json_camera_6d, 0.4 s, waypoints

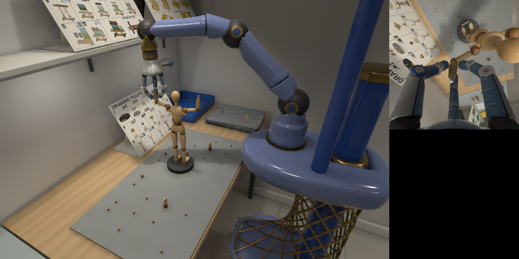R -165 -149 977, 4 87 50, 11 49 -86, 23, tips 0 -21 147, 17 9 147, -16 9 146. Base. Camera 1514, -3 -86 -50
{"arm": {"position": [-0.165, -0.149, 0.977], "rotation": [0.993, -0.091, 0.074, 0.109, 0.491, -0.864], "gripper": 0.023, "thumb": [0.000, -0.021, 0.147], "index": [0.017, 0.009, 0.147], "middle": [-0.016, 0.009, 0.146]}, "base": [0.000, 0.000, 0.000]}

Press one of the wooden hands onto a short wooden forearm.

{"arm": {"position": [-0.156, -0.210, 0.946], "rotation": [0.995, -0.083, 0.062, 0.095, 0.492, -0.865], "gripper": 0.037, "thumb": [0.000, -0.026, 0.147], "index": [0.023, 0.013, 0.147], "middle": [-0.023, 0.013, 0.146]}, "base": [0.000, 0.000, 0.000]}
